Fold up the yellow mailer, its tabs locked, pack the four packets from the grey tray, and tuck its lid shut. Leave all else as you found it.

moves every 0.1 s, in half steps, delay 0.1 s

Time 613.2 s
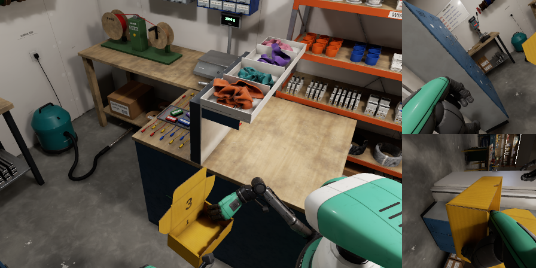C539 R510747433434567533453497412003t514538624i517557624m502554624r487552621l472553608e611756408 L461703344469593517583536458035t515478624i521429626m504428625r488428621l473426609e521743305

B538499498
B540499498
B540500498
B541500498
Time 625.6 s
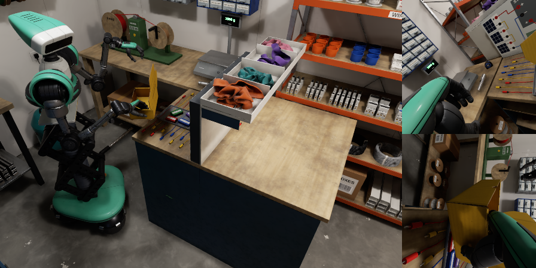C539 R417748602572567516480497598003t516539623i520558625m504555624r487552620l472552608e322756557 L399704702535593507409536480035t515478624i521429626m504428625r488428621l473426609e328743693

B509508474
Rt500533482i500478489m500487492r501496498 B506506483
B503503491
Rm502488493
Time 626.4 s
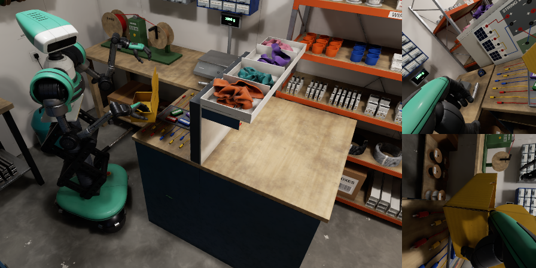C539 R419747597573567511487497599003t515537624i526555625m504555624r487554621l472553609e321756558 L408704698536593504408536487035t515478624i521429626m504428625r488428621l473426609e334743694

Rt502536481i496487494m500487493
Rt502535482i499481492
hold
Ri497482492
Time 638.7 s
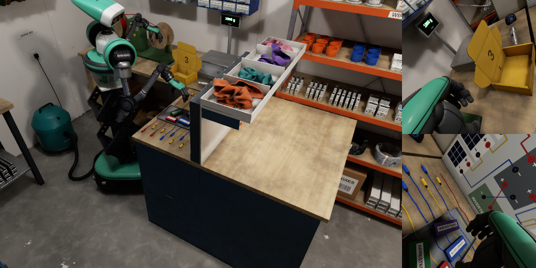C539 R466742640498598483599500486056t515511624i521582625m504582626r487583622l472585609e386753644 L411718811507600501401507488035t515478624i521429626m504428625r488428621l473426609e335739804

R532522499500452500500
R540528500500440500500
R544532499500434500500
R544532499500434498500
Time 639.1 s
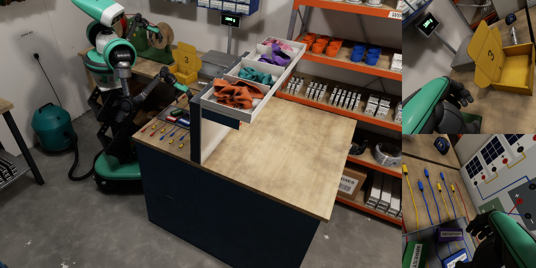C539 R473746640502599483598501518056t515511624i521582625m504582626r487583622l472584609e385752641 L411718811507600501401507488035t515478624i521429626m504428625r488428621l473426609e335739804

R542530501500438498500
R534524500500448498500
R524516499500462498500
R514508500500478500500
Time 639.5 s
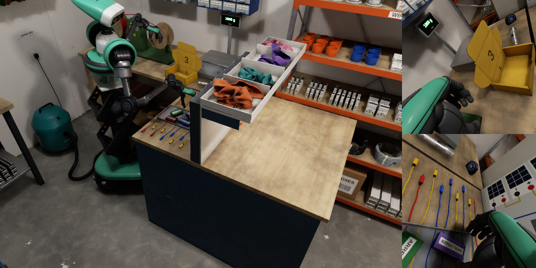C539 R482753640510599486579500561056t515511624i521582625m504582626r487583622l472584609e391749634 L411718810507600501401507488035t515478624i521429626m504428625r488428621l473426609e335739804

hold
hold
R500502500
R500516500
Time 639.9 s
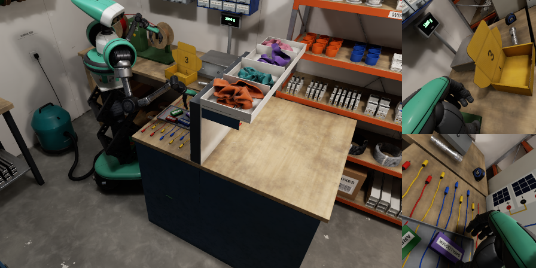C539 R483754640511599487575500566056t515511624i521582625m504582626r487583622l472584609e392748633 L411718811507600501401507488035t515478624i521429626m504428625r488428621l473426609e335739804

R498532498
R498550498
R498562498
R498562498
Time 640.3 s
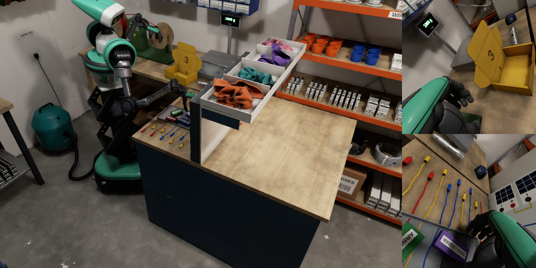C539 R483762640511599487575500566056t515511624i521582625m504582626r487583622l472584609e387750635 L411718811507600501401507488035t515478624i521429626m504428625r488428621l473426609e335739804

R500550498e482510518
R500536500
R500522500
R500510500
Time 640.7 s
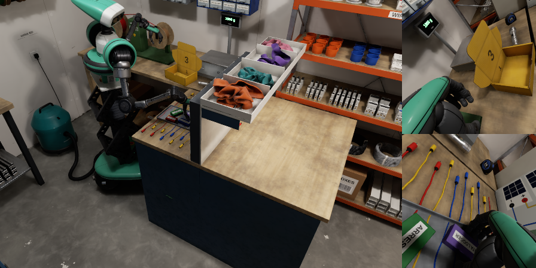C539 R483772639511599487575500566056t515511624i521582625m504582626r487583622l472584609e384751638 L411718811507600501401507488035t515478624i521429626m504428625r488428621l473426609e335739804

hold
R498500500500502500500
hold
hold
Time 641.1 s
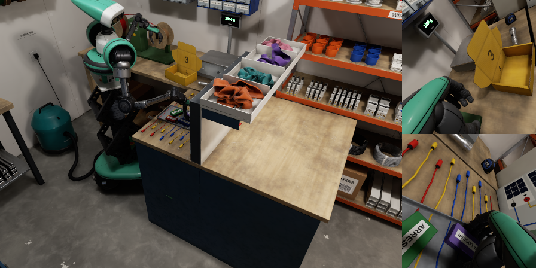C539 R483773639511599487575500566056t515511624i521582625m504582626r487583622l472584609e384751638 L411718811507600501401507488035t515478624i521429626m504428625r488428621l473426609e335739804

Rt500503500i500497500m500497499r500497500l500495500
Rt500505500i500495500m500494499r500495500l500493500
Rt500505500i500495500r500495500l500493500
Rt500504500i500495500m500496500r500495500l500493500
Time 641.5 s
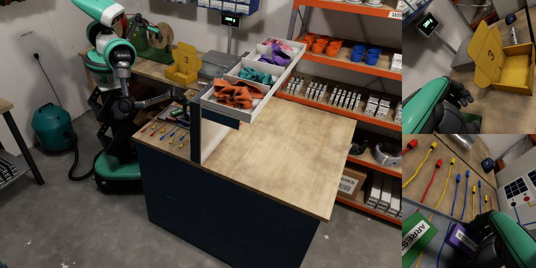C539 R483773639511599487576500565050t515514624i521579625m504579625r487580622l472579609e384751638 L411718811507600501401507488035t515478624i521429626m504428625r488428621l473426609e335739804

Rt500504500i500495500m500496500r500495500l500494500
Rt500504500i500495500m500496500r500495500l500494500
Rt500504500i500495500m500496500r500494500l500495500
Rt500504500i500495500m500496500r500494500l500495500
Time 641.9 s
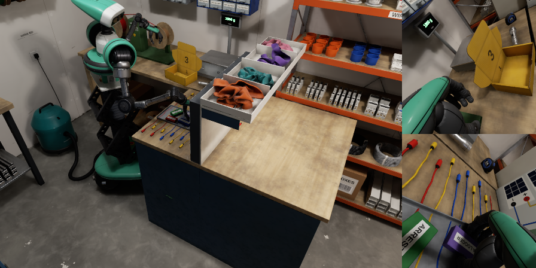C539 R483773639511599487576500565039t515519624i521573625m504574625r487574622l472571609e384751638 L411718811507600501401507488035t515478624i521429626m504428625r488428621l473426609e335739804

Rt500499500i500501500m500496500r500494500l500495500
Rt500502500i500499500m499500500r500499500l500500501
Rt500507499i500497499r500498499l500502500
Rt500512498i500494499m500499499r500497499
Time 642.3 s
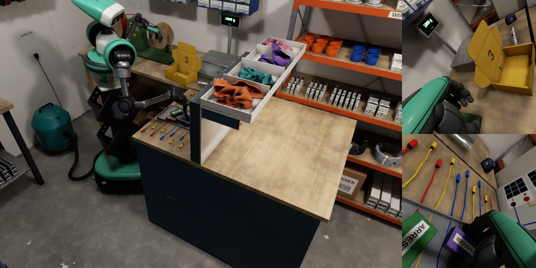C539 R483773639511599487576500565038t515518625i521571626m504571625r487569622l472567609e384751638 L411718811507600501401507488035t515478624i521429626m504428625r488428621l473426609e335739804

Rt500513498i500493499
Rr501497499
Rt500512498i499493499m500497500l500499500
hold
R500498500
R500486500r500498500
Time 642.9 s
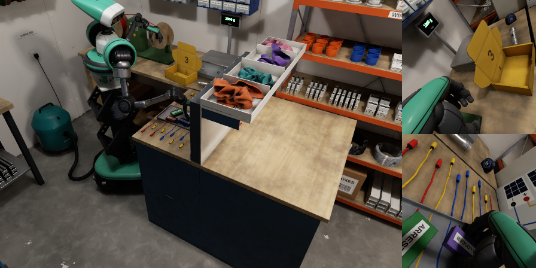C539 R483773639511599487576500565035t516520624i521570626m504571625r488569622l472567609e384751638 L411718811507600501401507488035t515478624i521429626m504428625r488428621l473426609e335739804

R502470500
R506448505500496500500
R512434515500492500500
R532436540500482500500
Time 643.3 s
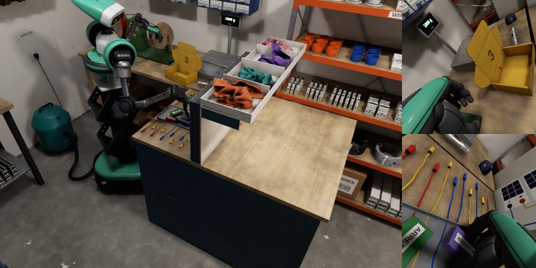C539 R483767640511599487575500566035t515520624i521571626m504571625r488567621l472567609e386751636 L411718811507600501401507488035t515478624i521429626m504428625r488428621l473426609e335739804

R549448566500470500500
R558458593500458500500i500491498r500499500
R558468613500452498500e591472514
R541474623500450498500e582476527
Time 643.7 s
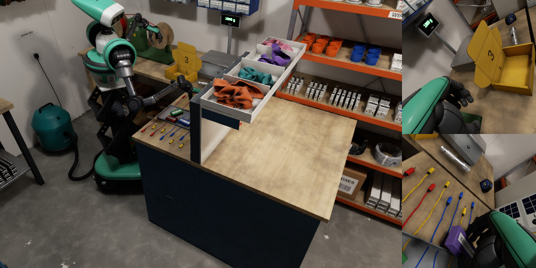C539 R494755656514599490556501583034t515521624i521571626m504569625r488566621l472567609e407744635 L411718810507600501401507488035t515478624i521429626m504428625r488428621l473426609e335739804

R522478631500450498500e569480534
R502484635500450500500e556484538
R487488637502450500500e547488545
R475490638502448498500e539490550
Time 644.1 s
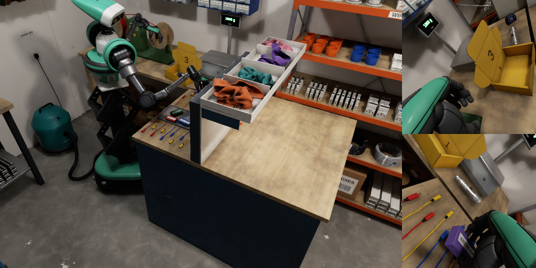C539 R498751680516599494527501596034t515521624i521571626m504569625r488566621l472567609e417741640 L411718811507600501401507488035t515478624i521429626m504428625r488428621l473426609e335739804

R465490637502448498500e534492556
R457490634502448500500e530492562
R450492631502448500500t503511498r500499500
R442492629502450498500
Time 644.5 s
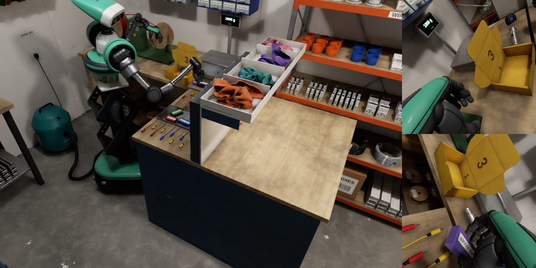C539 R491749713517599502484501599034t515521624i521571626m504569625r488566621l472567609e427738655 L411718811507600501401507488035t515478624i521429626m504428625r488428621l473426609e335739804

R436494624500450500500
R436498624500448500500
R437502622502448500500
R439506620502450500500
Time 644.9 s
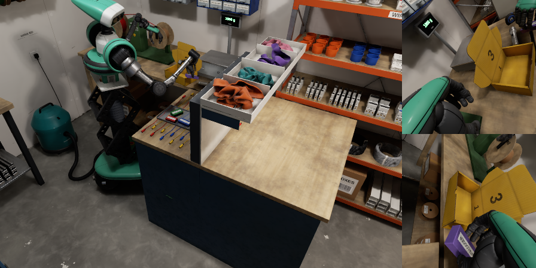C539 R478749740515599508449501586034t516521624i521571626m504569625r488565621l472567609e431735670 L411718811507600501401507488035t515478624i521429626m504428625r488428621l473426609e335739804

R444508613500454500500e514470572
R456508588500466500500e514470554
R471504559502478500500e510474533
R487502529502488500500e506486515
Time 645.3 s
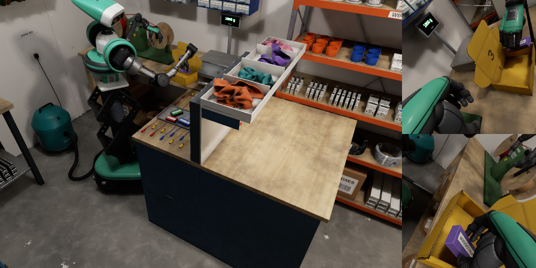C539 R467750760512599512427501569034t516521624i521571626m504569625r488565621l472567609e433730681 L411718811507600501401507488035t515478624i521429626m504428625r488428621l473426609e335739804

hold
R500500498
hold
hold
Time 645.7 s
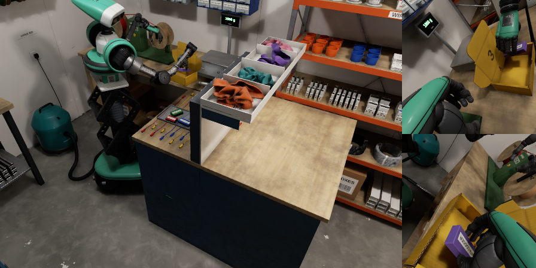C539 R466751764511599513424500564034t516521624i521571626m504569625r488565621l472567609e434728683 L411718810507600501401507488035t515478624i521429626m504428625r488428621l473426609e335739804

hold
R502514504t500511498m500501500r500499500e503496494
R505534509e505494492
R507558513e500500498
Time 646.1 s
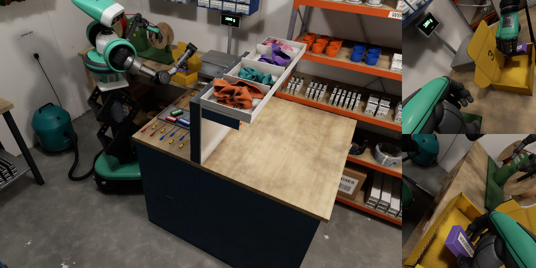C539 R466754765511599513424500565034t515522624i521571626m504569625r488564621l472567609e435727682 L411718811507600501401507488035t515478624i521429626m504428625r488428621l473426609e335739804

R507574513t502510499m500499500
R503576508
R502564504
R500544500
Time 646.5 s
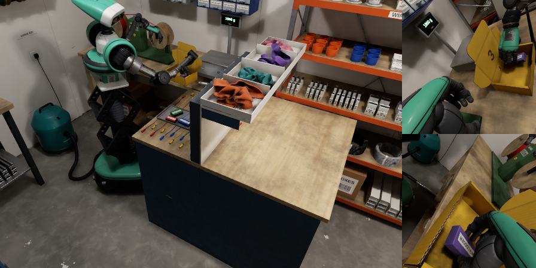C539 R467768766511599513424500565034t515521625i521571626m504569625r488564621l472567609e433729683 L411718811507600501401507488035t515478624i521429626m504428625r488428621l473426609e335739804

R500524500
R500510500t501513497i500489497m500496499r500499500l500499500
Ri500490498m500497500l500498500
hold
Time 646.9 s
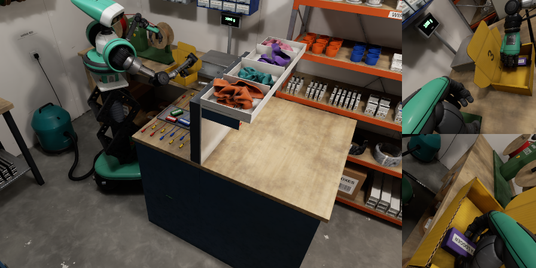C539 R467772766511598514424500565033t516521625i521569625m504568624r488563621l472566609e432730683 L411718810507600501401507488035t515478624i521429626m504428625r488428621l473426609e335739804

R502508498498498500500
hold
R500510498498500500500
hold
Rt500511498i500493499m500499500r500499500
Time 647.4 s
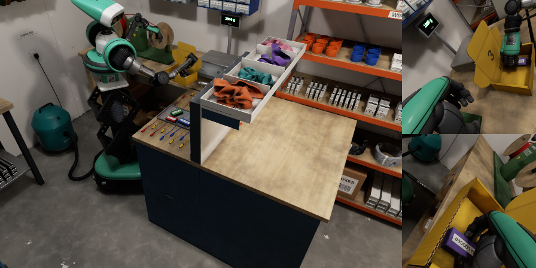C539 R467772767511598514423499564033t516521625i521569625m504568625r488563621l472565609e432730683 L411718810507600501401507488035t515478624i521429626m504428625r488428621l473426609e335739804

Rt500504500i500498500r500499500
Rt500499500i500501500m500501500r500501500l500501500
Rt500499500i500501500m500502500r500502500l500502500
R502508498t500499500i500502500m500503501r500503500l500503500
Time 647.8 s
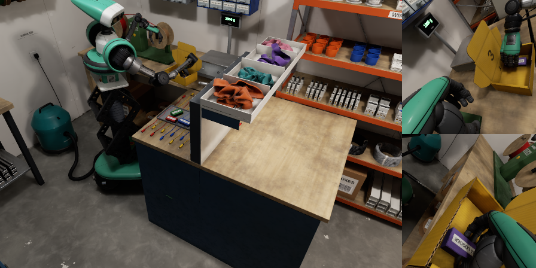C539 R467772766511598514423499564035t516519625i521570626m504568624r488562621l472565609e432730683 L411718810507600501401507488035t515478624i521429626m504428625r488428621l473426609e335739804

Rt500499500i500502500m500504502r500503500l500503500
Rt500496500i500506500m500509502r500508500l500507500
Rt500491499i500511500m500517502r500512500l500517500
Rt499491499i500511500m500514500r500517500l500517500
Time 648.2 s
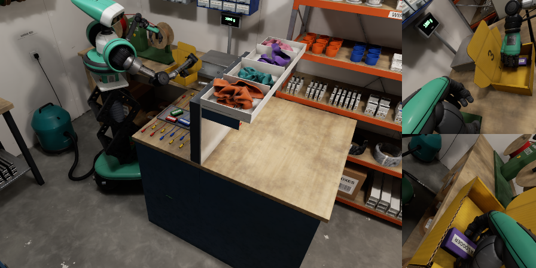C539 R467773766511598513423500564042t516516625i521574626m504572625r488568621l472570609e432730683 L411718810507600501401507488035t515478624i521429626m504428625r488428621l473426609e335739804

Rt499495500m500508500r500513500
Rm500502500l501504500
hold
R500498500
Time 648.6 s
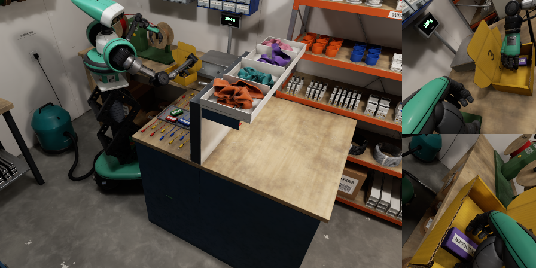C539 R467773766511598513423500564062t515508625i522584626m504585625r488585621l472588609e432730683 L411718811507600501401507488035t515478624i521429626m504428625r488428621l473426609e335739804

R500490500
R498476500
R496452496
R495428487
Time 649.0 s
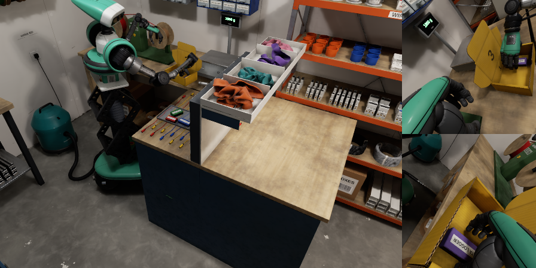C539 R467769766511599513423500564062t515508625i522584626m504585625r488585621l473588609e433729682 L411718811507600501401507488035t515478624i521429626m504428625r488428621l473426609e335739804

R499418470500506500500
R510424447500512500500
R529446415500522502500
R548466387500532502500
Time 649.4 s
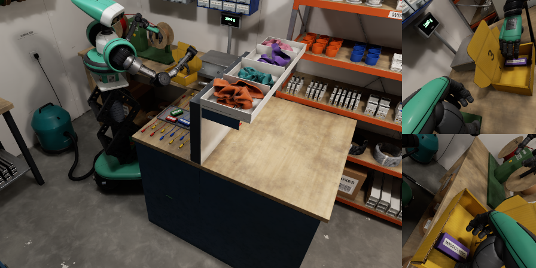C539 R468755760512598513426500567062t515508625i522584626m504585625r488585621l473588609e435729677 L411718811507600501401507488035t515478624i521429626m504428625r488428621l473426609e335739804

R558480371500536502500
R561484366500538500500
R561490366500540500500
R559494366500540500500
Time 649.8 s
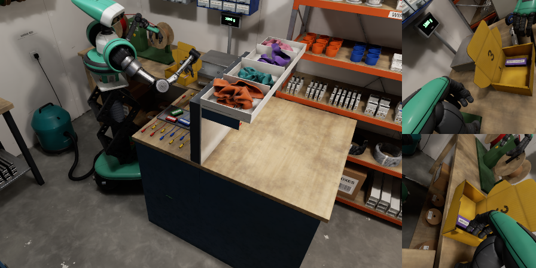C539 R479749734515598510446500584062t515508625i522584626m504585625r488585621l473588609e434731657 L411718810507600501401507488035t515478624i521429626m504428625r488428621l473426609e335739804

R553498363500540502500
R547500362500540502500e468498422
R539502359498540500500e462500425
R530502356498540500500e456498427
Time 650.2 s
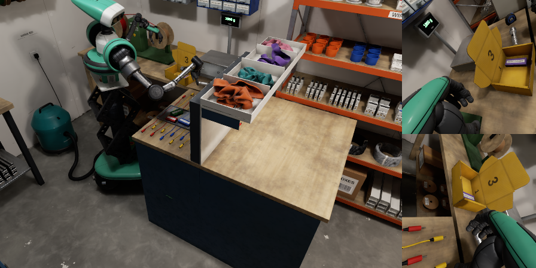C539 R492748701517598505476499597062t515508625i522584626m504585625r488585621l473588609e427731635 L411718811507600501401507488035t515478624i521429626m504428625r488428621l473426609e335739804

R520502355498540500500e449498430
R510502354500540500500e444502440
R498504355500540500500e437508449
R485506356498542502500e432514460
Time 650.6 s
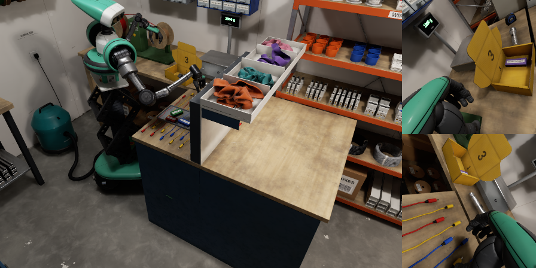C539 R495748669518598500506499600062t515508625i522584626m504585625r488585621l473588609e414732621 L411718811507600501401507488035t515478624i521429626m504428625r488428621l473426609e335739804

R465512361498542502500
R446518369498542502500
R426522381498542502500
R417524396500542502500
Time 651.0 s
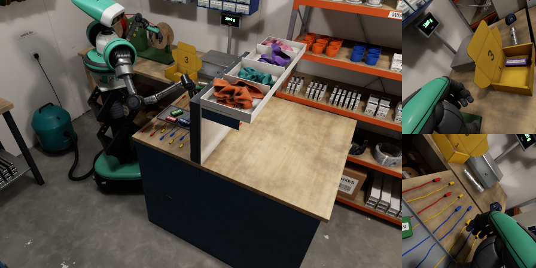C539 R487750640517598494536499593062t515508625i522584626m504585625r488585621l473588609e395737617 L411718811507600501401507488035t515478624i521429626m504428625r488428621l473426609e335739804

R426520422500534502500
R445516450498522502500
R470510477498510502500
R491506493500504502500
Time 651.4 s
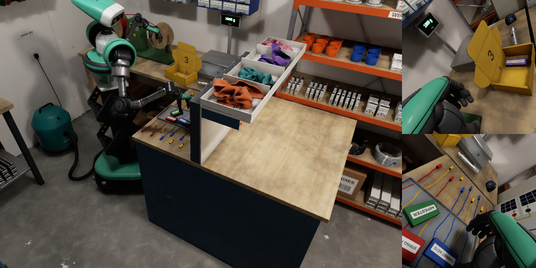C539 R474753626515598491554499584062t515508625i522584626m504585625r488585621l473588609e383741619 L411718810507600501401507488035t515478624i521429626m504428625r488428621l473426609e335739804

R500502500
hold
hold
hold
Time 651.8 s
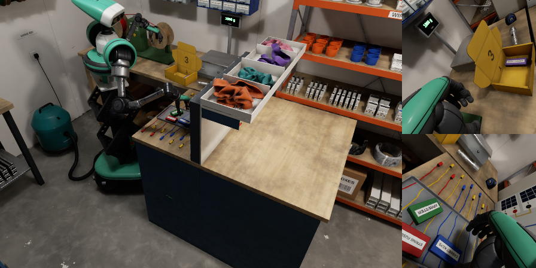C539 R473754625514599490556500583062t515508625i522584626m504585625r488585621l473588609e381741619 L411718811507600501401507488035t515478624i521429626m504428625r488428621l473426609e335739804

R500514500
R500532500
R498552500
R498564500500498500500
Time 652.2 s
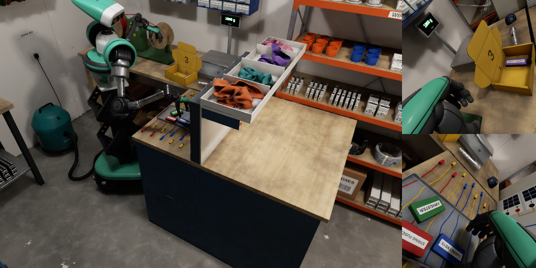C539 R472760625514599490556500583062t515508625i522584626m504585625r488585621l473588609e379742620 L411718811507600501401507488035t515478624i521429626m504428625r488428621l473426609e335739804

R500562498
R500550500
R500534500
R498522500
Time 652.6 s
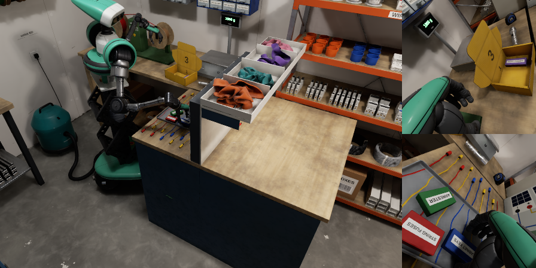C539 R472771625514599490555500583062t515508625i522584626m504585625r488585621l473588609e377744623 L411718811507600501401507488035t515478624i521429626m504428625r488428621l473426609e335739804

R500512500
hold
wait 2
Rt500504500i499496500m500495500r500495500l500495500
hold
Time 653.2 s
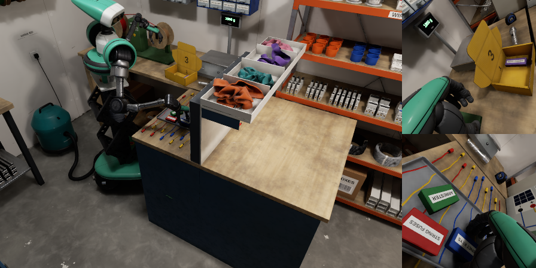C539 R472773625514598490555500583060t515509625i521584626m504585625r488585621l473587609e377744623 L411718811507600501401507488035t515478624i521429626m504428625r488428621l473426609e335739804

Ri500496500m500495500r500495500l500496500
Rt500504500i500495500m500495500r500495500l500496500
Rt500504500i500495500m500495500r500495500l500496500
Rt500504500i500495500m500495500r500495500l500496500
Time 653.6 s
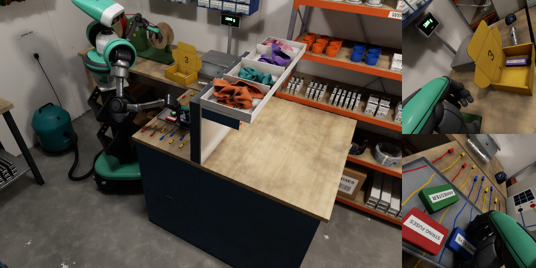C539 R472773625514598490555500583048t515514625i521578626m504578625r488578622l473580609e376744623 L411718811507600501401507488035t515478624i521429626m504428625r488428621l473426609e335739804

Rt500504500i500494500m500495500r500495500l500496500
Rt500505500i500494500m500495500r500495500l500496500
Rt500505500i500494500m500495500r500495500l500496500
Rt500500499i500498500m500495500r500495500l500496500
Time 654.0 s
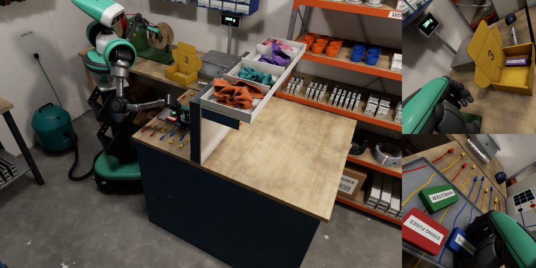C539 R472773625514598490555500583038t515519625i521572626m504572625r488571622l473575609e376744623 L411718811507600501401507488035t515478624i521429626m504428625r488428621l473426609e335739804

Rt500504499i500497499m500499500r500495500l500493500
Rt500510498i500496498m500500499l500494500
Rt501515498i500494499m500500499r500499500
Ri500494499m500498499r500498499
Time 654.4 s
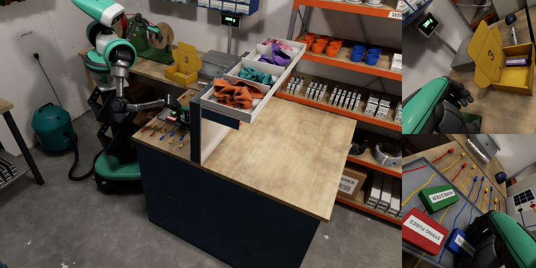C539 R472773625514598490555500583037t515519624i521570625m504570625r488567622l473569609e377744623 L411718811507600501401507488035t515478624i521429626m504428625r488428621l473426609e335739804

Ri500493499
Rt499511498
Rr500498500
hold
R500492500
